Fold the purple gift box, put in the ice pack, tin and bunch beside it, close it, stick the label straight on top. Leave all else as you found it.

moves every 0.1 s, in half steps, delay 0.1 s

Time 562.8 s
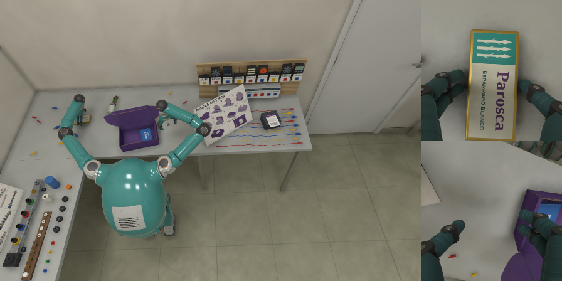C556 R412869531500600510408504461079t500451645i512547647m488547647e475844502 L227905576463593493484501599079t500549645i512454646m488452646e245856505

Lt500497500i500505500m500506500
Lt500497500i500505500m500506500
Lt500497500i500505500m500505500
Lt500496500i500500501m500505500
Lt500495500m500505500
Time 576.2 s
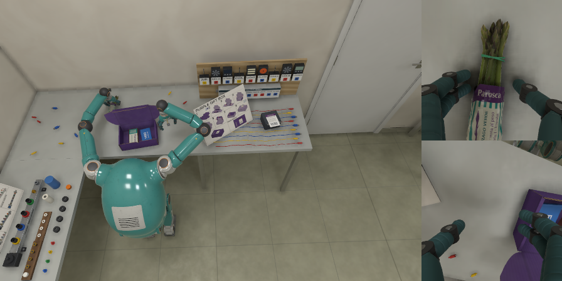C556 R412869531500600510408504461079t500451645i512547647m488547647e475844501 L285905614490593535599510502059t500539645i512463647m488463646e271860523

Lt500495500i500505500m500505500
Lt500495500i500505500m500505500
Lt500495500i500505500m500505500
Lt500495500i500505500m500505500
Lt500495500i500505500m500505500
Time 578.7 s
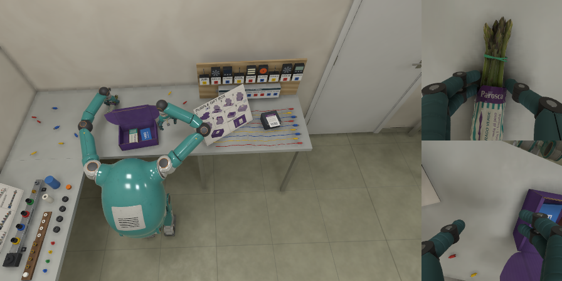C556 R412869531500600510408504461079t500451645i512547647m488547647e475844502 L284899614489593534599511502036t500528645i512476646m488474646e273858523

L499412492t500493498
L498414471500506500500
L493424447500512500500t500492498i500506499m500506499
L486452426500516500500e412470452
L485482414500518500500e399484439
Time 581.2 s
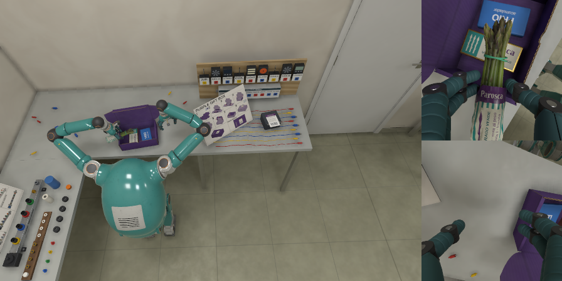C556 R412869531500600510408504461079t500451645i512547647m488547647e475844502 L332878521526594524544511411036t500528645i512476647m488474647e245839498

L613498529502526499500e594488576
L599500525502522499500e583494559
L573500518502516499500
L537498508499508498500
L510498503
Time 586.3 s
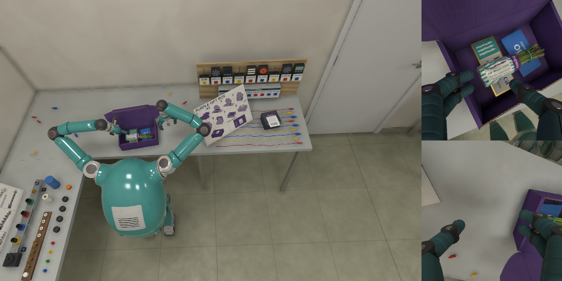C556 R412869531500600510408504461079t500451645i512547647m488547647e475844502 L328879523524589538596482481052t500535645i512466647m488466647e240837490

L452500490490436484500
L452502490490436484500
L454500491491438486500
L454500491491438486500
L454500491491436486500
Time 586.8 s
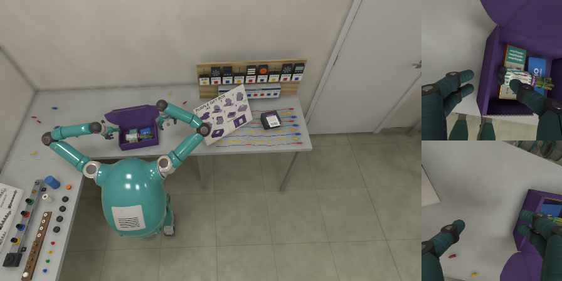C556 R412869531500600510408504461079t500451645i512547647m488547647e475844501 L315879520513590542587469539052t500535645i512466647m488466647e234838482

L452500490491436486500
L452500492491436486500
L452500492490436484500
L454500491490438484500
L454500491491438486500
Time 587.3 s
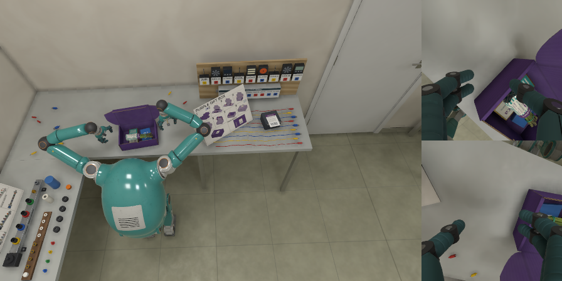C556 R412869531500600510408504461079t500451645i512547647m488547647e475844501 L302879518502592538543465583052t500535645i512466647m488466647e230841475

L452498492493436486500
L453498494493436486500
L453498494491438486500
L456496497491438486500
L459494498491436486500
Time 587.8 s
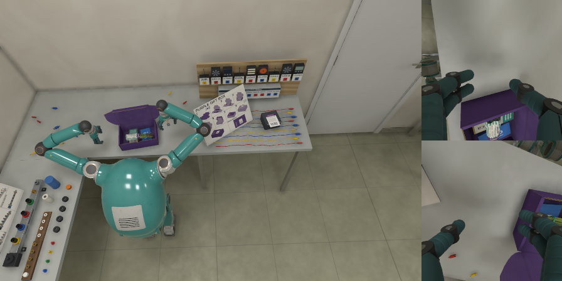C556 R412869531500600510408504461079t500451645i512547647m488547647e475844501 L288879515495595530484470594052t500535645i512466647m488466647e226844468

L460492502491436486500
L463488505491438486500
L470482511493438486500
L477478517493438486500
L481472524491438486500e507488514
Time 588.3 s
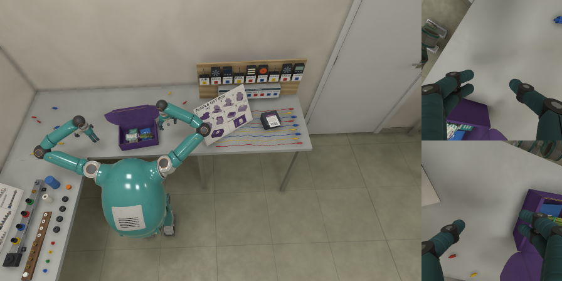C556 R412869531500600510408504461079t500451645i512547647m488547647e475844501 L279875516495598519430483569052t500535645i512466647m488466647e225846467

L487468528491440486500
L491470527493448488500
L493478522495460491500
L496486512499478496500
hold
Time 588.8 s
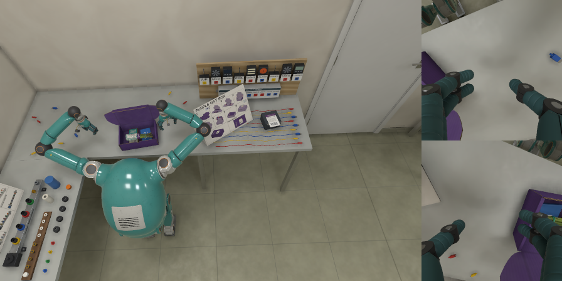C556 R412869531500600510408504461079t500451645i512547647m488547647e475844501 L276868523500599510405497530052t500535645i512466647m488466647e228843471

hold
L502500499500500500500
hold
L500500500
B499500500
B492497504
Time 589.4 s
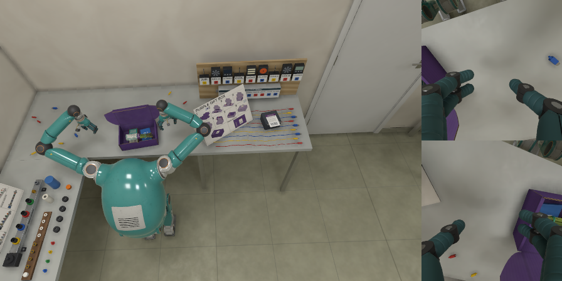C556 R412869531500600510408504461079t500451645i512547647m488547647e475844501 L276868523500599510404497529052t500535645i512466647m488466647e228843471

B480492510
B466486517
B455482521
B449479524
B448479525
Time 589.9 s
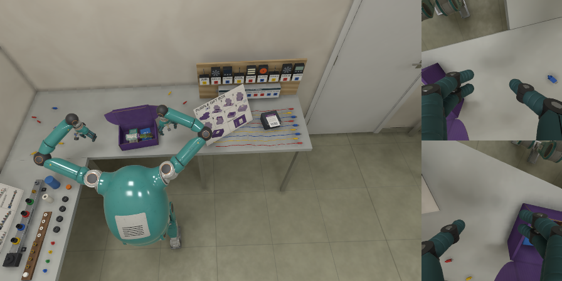C556 R415869515499600510411504455079t500451645i512547647m488547647e479844490 L279868499499599510403497523052t500535645i512466647m488466647e234843444

B452481524
B460484520
B471488514
B485494507
hold
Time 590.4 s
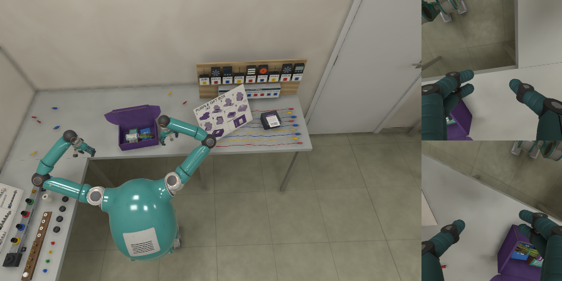C556 R418869499498599510414504449079t500451645i512547647m488547647e484844479 L284867474498599511401496516052t500535645i512466647m488466647e242843417

hold
hold
hold
hold
hold
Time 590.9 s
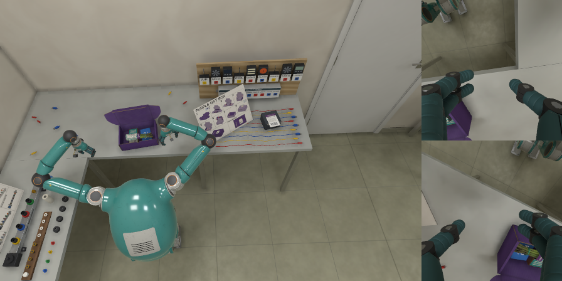C556 R418869500499599510414504449079t500451645i512547647m488547647e483844480 L283868475498599510401497516052t500535645i512466647m488466647e242843418

hold
R499484509506482504500t500505500i500495500m500495500 L512484510506518498500t500495501i500505500m500505500
R498468518510464509500t500512500i500488500m500488500 L525466523513538495500t500490501m500510500
R499456526512452510500i500488500 L534454534518552496500t500495500i500505500m500505500
R498450530517444511500t500511500i500488500m500488500 L538450539519558495500t500494500i500505500m500505500
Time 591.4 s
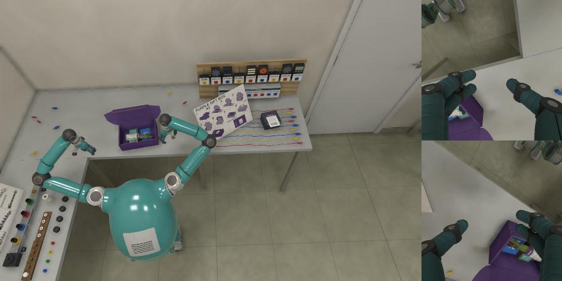C556 R417863504490598515428503431061t500461646i512538647m488538647e484844479 L288861479504598518408497540039t500528646i512470647m488472647e243841421

R498448535518438515500t500511500i500488500m500488500 L539448543521562492500i500505500m500504500
R496448540518438515500t500512500i500488500m500488500 L539448547523562492500t500497499i500502499m500503499
R487450558517440513500t500504499i500497499m500497499e487498511 L534452564521560494500t500489497i500508498m500509498e520484537
R478458574517444511500t500513497i500490498m500490498 L525460585519554495500t500500499i500502500m500501500
R471472590514456510500t500503499i500498499m500497499 L513474600515540494500t500502501
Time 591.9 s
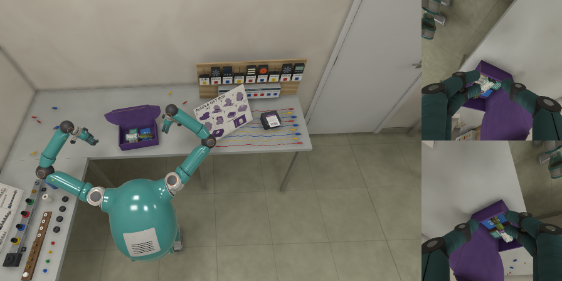C556 R414849518468593518475510404035t500474645i512526646m488526646e481844481 L298848496523593529443489581024t500520644i512478646m488479646e249837431

R466486600509470507500t500512497i500490498m500490498 L504488609511528496500
R463492601508478505500t500497502i500501501m500501501 L500494611508522499500
R461492602508478504500 L500494611508522499500
R461492602508478504500e420486538 L498492611510520498500
R460496600508480504500e416480531 L498494610510520498500
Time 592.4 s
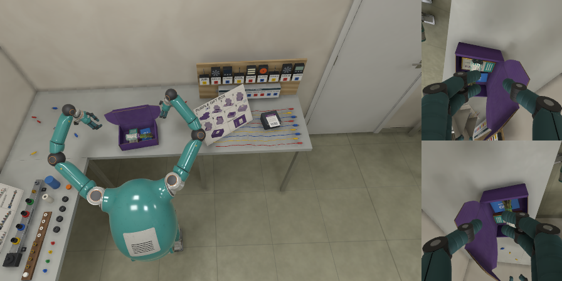C556 R404846545459590515499516401030t500476646i512523646m488523646e462844494 L299845526533590529463484592031t500525646i512476647m488476647e262836452

R463506584508484504500t500499500 L503508595508516499500
R463522567505488502500 L509522578506512500500
R468536541505494502500 L515534552
R473542519 L519542529503502501500
R477542508 L519544516
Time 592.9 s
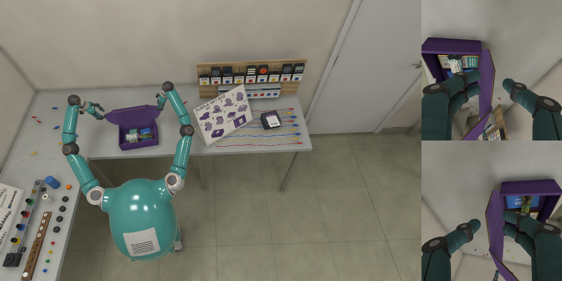C556 R395853561455588514508520402032t500475646i512524646m488523646e449845499 L302851544537588529473481594031t500525646i512476647m488476647e274838464

R479538506500500500500 L517540513
R489524504 L509524507
R496508501 L503508501
hold
hold
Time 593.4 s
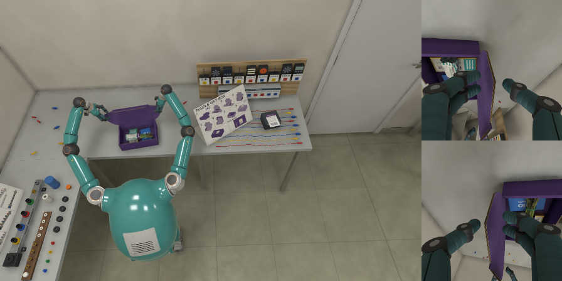C556 R392858562455588514508520402032t500475646i512524646m488523646e449848500 L304857546537588529473480594031t500525646i512476647m488476647e273841465

Rt500505500i500496500m500496500 Lt500495500i500504500m500504500
Rm500495500 Li500505500m500505500
Rt500505500i500496500 Lt500495500i500505500m500505500
Rt500505500i500496500m500495500 Lt500495500i500505500m500505500
Rt500505500i500496500m500495500 Lt500495500i500505500m500505500
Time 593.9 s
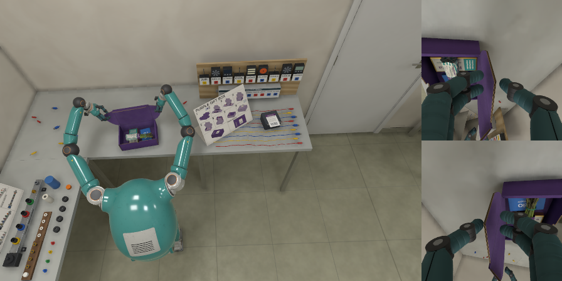C556 R392858562455588514508520402021t500481646i512519646m488518647e450848500 L304857546537588529473480594020t500519646i512481647m488482647e273841464

Rt500505500i500496500m500495500 Lt500495500i500505500m500505500
Rt500505500i500496500m500495500 Lt500495500i500505500m500505500
Rt500505500i500496500m500495500 Lt500495500i500505500m500505500
Rt500505500i500496500m500495500 Lt500495500i500505500m500505500
Rt500505500i500496500m500495500 Lt500495500i500505500m500505500
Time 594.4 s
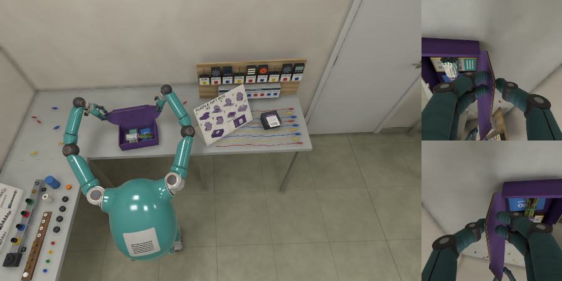C556 R392858562455588514508520402007t500488646i512514646m488511647e450848500 L304857546537588529473480594006t500511646i512488647m488488647e273841464

Rt500506500i500496500m500495500 Lt500495500i500505500m500506500
Rt500500499i500496500m500495500 Lt500495500i500506500m500500499
Rt500499499i500495500m500500499 Lt500497498i500503498m500503498
Ri500495500m500500499 Lt500491495i500506496m500508496
Ri500495500 Lt500486492i500510494m500512495
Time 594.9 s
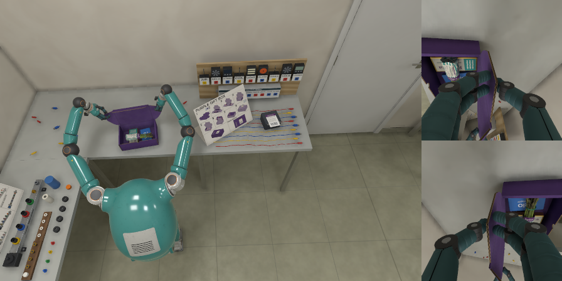C556 R392858562455588514508520402002t500489646i512508647m488508646e450848500 L304857546537588529473480594000t500508646i512491647m488491646e273841464

Rt500504498i500499499m500496499 Lt500486492i500511495m500512495
Rt500510496i500496497m500492497 Lt500486493
Rt500516493i500492495m500489495
Ri500490495
Rm500489496
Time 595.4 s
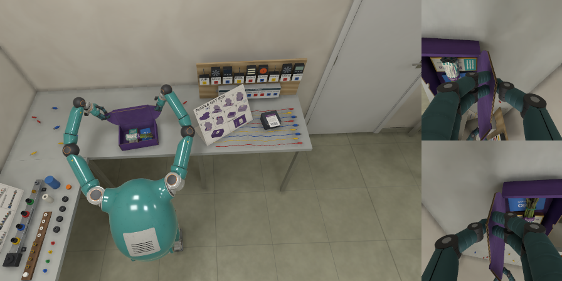C556 R392858562455588514508520402000t500491645i512507646m488506646e449848500 L304857546537588529473480594000t500507645i512492646m488491646e273841465

hold
hold
Rm500489495
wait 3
R500500500500504500500 L499500498499498498500
R500500494495516504500 L502500493496486495500
R499500485490530508500 L505498485494470489500
R498500477485544512500e539504490 L509498478490454484500
R496500472480554516500 L513498472488444479500e458496462
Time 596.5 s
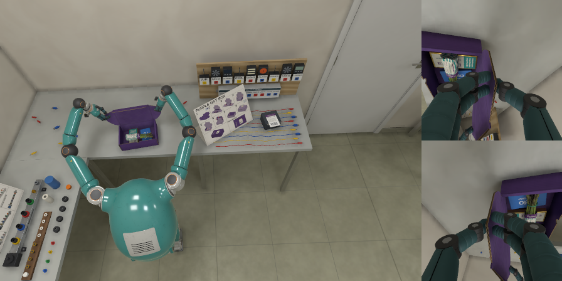C556 R392858560455587517491515401000t500491645i512506645m488506646e455849499 L304857544537587532457486589000t500507645i512492646m488491646e268842461

R490500467477560519500i500493497 L519498472487440475500
R484500468478560521500 L526498471488440473500
R480500469477558524500i500494498m500487494 L531500476487442471500
R476502469475558524500 L535500479484442468500
R472504470474556527500 L538502482483444466500
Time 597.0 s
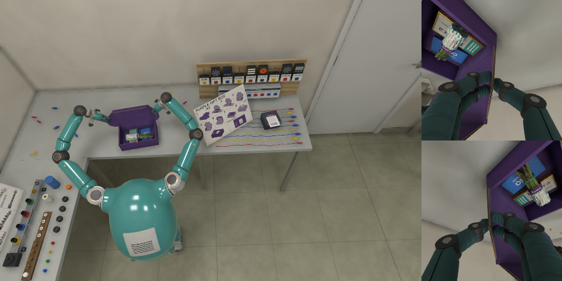C556 R389858552451583526440489421000t500491645i512506645m488507647e465851496 L310857537537583542416511552000t500507645i512493646m488492646e259841452

R467506469474554527500 L541506483486446467500
R464512466476548528500 L546510479488452468500
R465518462482540526500e527504486 L547516476493460470500
R478526459490524519500t500511495i500490495m500486493e534508481 L537524467498476477500t500488494i500513494e476504470
R495534457499508513500t500510496i500488494 L525534459503494486500e469512462
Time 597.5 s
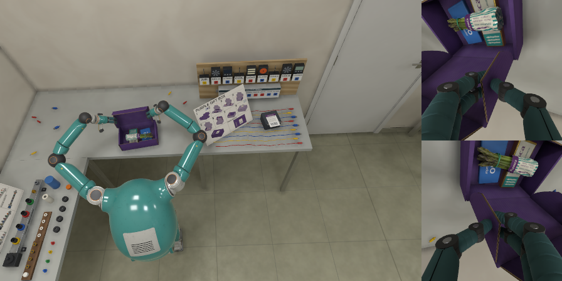C556 R381860542445577533419460458000t500493644i512509648m488507646e472853492 L320859531539577551409540510000t500506644i512489648m488492646e254841445

R504542458502498512500 L516540458505504490500t500489495i500516492e466520461
R507546461503494509500t500509497i500486493 L512546457505506492500e468520461
R507550466503492509500 L510550462505508492500
R507554468502492510500 L508554465505510492500
R507558474502492510500 L508556469504510492500t500491496i500518491
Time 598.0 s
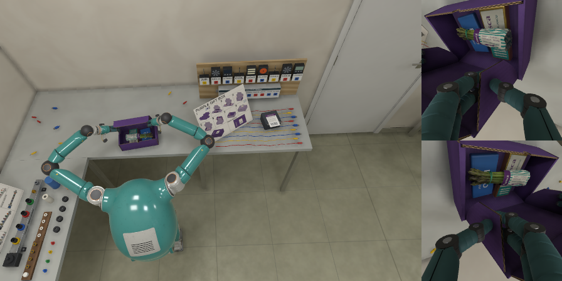C556 R382871531437569535424453455000t500493643i512510648m488507646e485858484 L323870521546569556413547514000t500505643i512489648m488491646e246847434

R505558479502492510500 L506558476504508492500
R505556483499492509500 L506556481504508492500
R504552488498492507500t500508497i500485492 L505552485502508493500
R502534493 L504534492
L503516497497504499500t500492497i500518490
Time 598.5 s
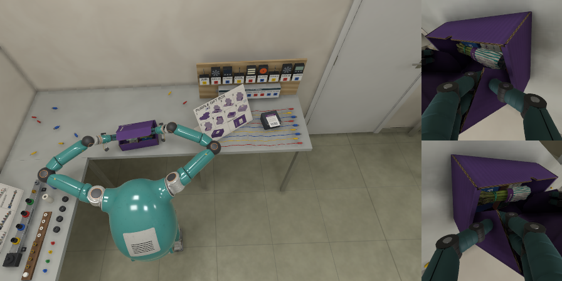C556 R384884526430563533430448451000t500493643i512510648m488508646e492862478 L323882515553563557417552521000t500504643i512489648m488490646e242851428

R500508500498498501500
hold
Lt500493498i500519490
R500500500500500500500t500507498i500484492m500484493 L500500500500500500500
hold
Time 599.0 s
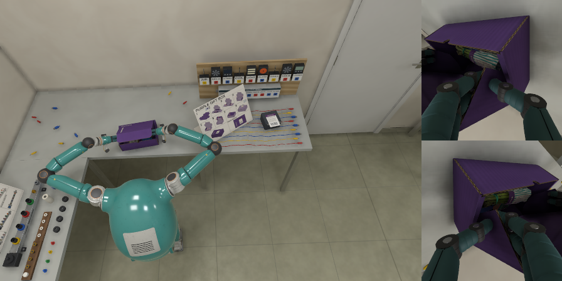C556 R384884526430563534430448450000t500493643i512510648m488508647e492862477 L323883515553562557417551521000t500505643i512489648m488490646e242851427

hold
hold
R500500500500500500500 L500500500500500500500
hold
hold
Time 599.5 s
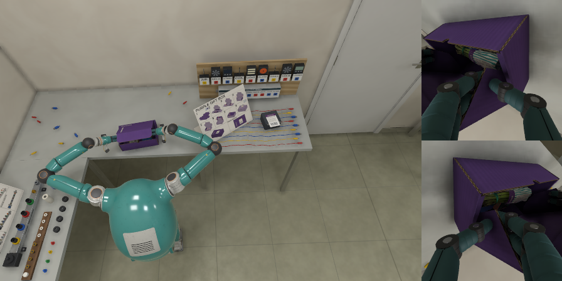C556 R384884526430563535429449451000t500493644i512509648m488508647e492862477 L323883515552562559416550521000t500505643i512490648m488490647e242851427

hold
Rt500506498i500485492 Lt500494498i500518490
Rt500503499i500493496m500493497 Lt500497500i500509496m500506498
Rt500499500i500501500m500500501 Lt500501500i500499500m500500501
Rt500498500i500502500m500502500 Lt500502500i500498500m500498500
Rt500497501i500502500m500503500 Lt500503500i500497499m500498499
Rt500496500i500503499m500503499 Lt500504500i500497499m500497499
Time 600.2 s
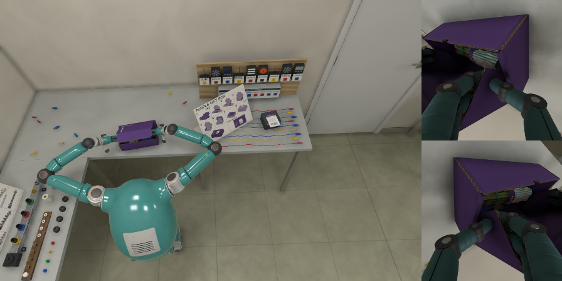C556 R384884526430563535430449451002t500492644i512511648m488510648e492862477 L323883515552562559416550521001t500506643i512487648m488488647e242851427

Rt500489501i500509499m500510499 Lt500511501i500492499m500492499
Rt500487501i500508499 Lt500514502i500494499m500491499
Rt500488502i500505500m500506500 Lt500514502i500496499m500495500
Rt500491501 Lt500510502
Rt500496501 Lt500504502i500501500m500501501
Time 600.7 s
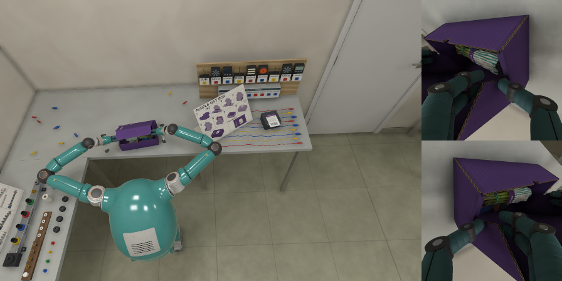C556 R384884526430563534430449450024t500478645i512519647m488519647e492862477 L323883515552562558416551521024t500521645i512481647m488481646e242851427

Rt500498501 Lt500499501i500501500
Rt500499501 Lt500498501m500501500
R504504492493498498500t500500501 L504504492493502498500
R504506477488496496500 L509506478484504497500t500498500
R514506463483498495500 L503502461480502497500
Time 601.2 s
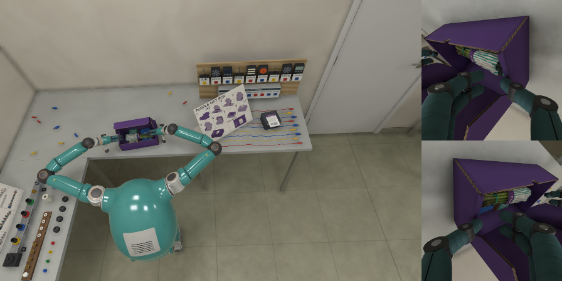C556 R384884525430564532430448451023t500479645i512519647m488519647e492862477 L324883514553564556417552520021t500520646i512481647m488482647e242851427

R526502456481500494500t500498501 L488498451478500498500
R550496467479502489500 L462492454475498503500t500502501
R574486492479504482500t500499500 L432484472474496510500
R580474515480492475500t500502500 L421472489473508519500t500501500
R567462526479472467500 L430464502472528523500
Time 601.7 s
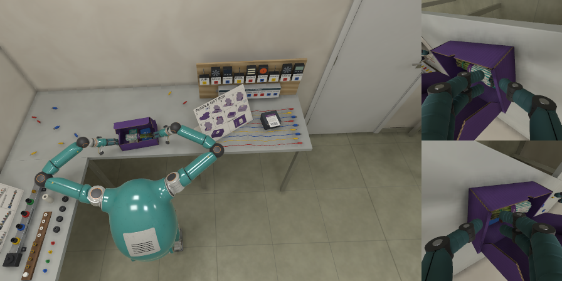C556 R398882518438576520424448461024t500478646i512519647m488519647e496858471 L313881503550576540415552508021t500520646i512481647m488482647e241850422

R548462525482462468500t500502500 L450464510474538522500
R528470519486464473500 L467470510479536518500
R515480512491474482500 L483480506488524513500
L494490502494510507500
hold
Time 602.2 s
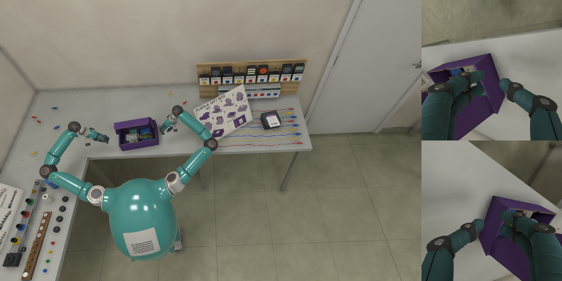C556 R408874522454589494426459446022t500480646i512519647m488519647e485858484 L303873504544589512412541523021t500520646i512481647m488482647e246848435

hold
hold
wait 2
R501500502
hold
hold
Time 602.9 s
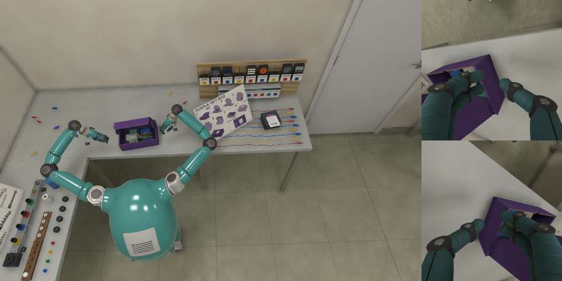C556 R408874523455589495426459446022t500480646i512519647m488519647e485858484 L303873504544589512411541523021t500520646i512481647m488482647e246847435

L501496502501504502500
L504470505503516508500e516482520
L508438510505532513500e534466541
L512412515507546519500
L515398518508554523500
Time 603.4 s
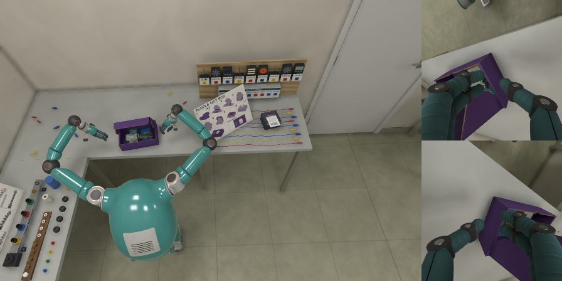C556 R408875523455589495426459446022t500480646i512519647m488519647e485858484 L304861505538592506416532543021t500520646i512481647m488482647e253841443

L518406519508550521500
L520424518507544519500
L525436521506542517500e579434529
Re502494495 L549450535507546519500e600420523
L577466553508550523500e631428533
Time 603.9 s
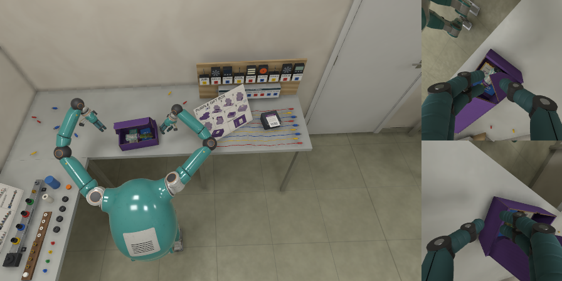C556 R408874523455589495426459446022t500480646i512519647m488519647e485858484 L311841512522598498439515578021t500520646i512481647m488482647e275825455

L596486563508550523500e648452543
L596498565508546521500e655474539
L568504545507532512500e614490526
L536502523505516507500e564498511
L518502515503508503500e541502506
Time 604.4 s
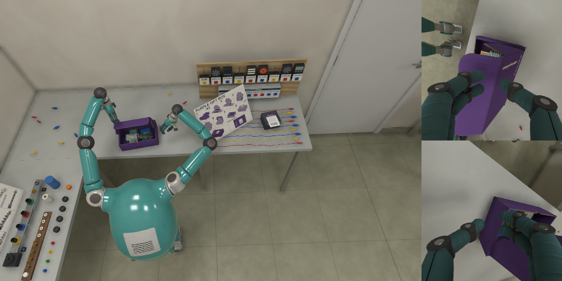C556 R408875523455589495426459446022t500480646i512519647m488519647e485858484 L331840525506600498468504595021t500520646i512481647m488482647e308818464

L517502513501508504500e541502506
L520508514500508504500e547506506
L520508514499508503500e555510505
R500502500 L517502513503508503500e555510505
L514494508505506502500e537506501
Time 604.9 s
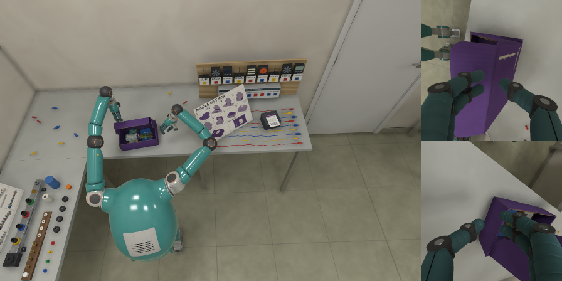C556 R408875523455589495426459446022t500480646i512519647m488519647e485858484 L336841528503600499475502597021t500520646i512481647m488482647e322820466

Le517504500
L501500502
L501500502501500502500
hold
L500500500500500500500
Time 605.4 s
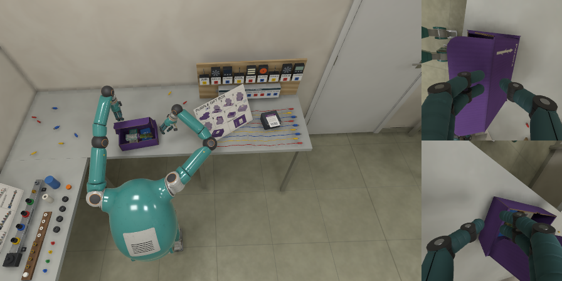C556 R408875523455589495426459446022t500480646i512519647m488519647e485858484 L337840529502600500476500597021t500520646i512481647m488482647e325821466

hold
hold
L514516508501504502500
R500498500 L539538518500508504500
L543548514497508503500
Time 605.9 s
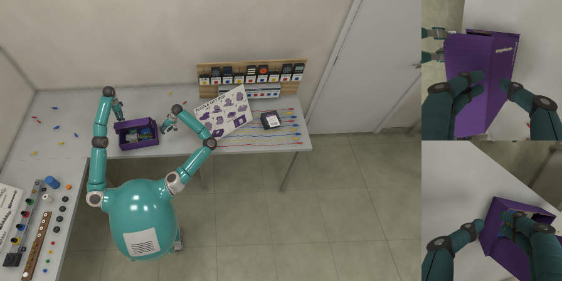C556 R408874522455589495426459446022t500480646i512519647m488519647e485858484 L341844530501600500479500598021t500520646i512481647m488482647e328824468

L530546500496504500500e468472484
R493488494502502499500 L512534481495500498500e445458473
R484470485501506497500 L509530471495500498500e449470478
R477450479499510496500 L506532470491500499500e458486490
R467434474497512497500 L507532472486500497500e464500501
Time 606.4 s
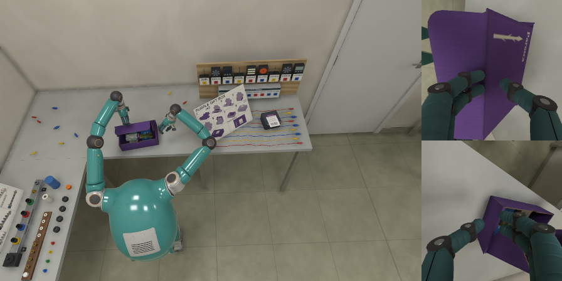C556 R405868520456590497423460449022t500480646i512519647m488519647e482855485 L346854526501600494481506598021t500520646i512482646m488482646e318818464

R452440469497510497500 L504534475486500497500e470506507
R438464470497508499500 L502534478486500497500e475510507
R428490473 L501532480489500498500m500499501e479510508
R424504479 L503532484490500497500e482506504
R424508479500500500500 L502526489493500498500
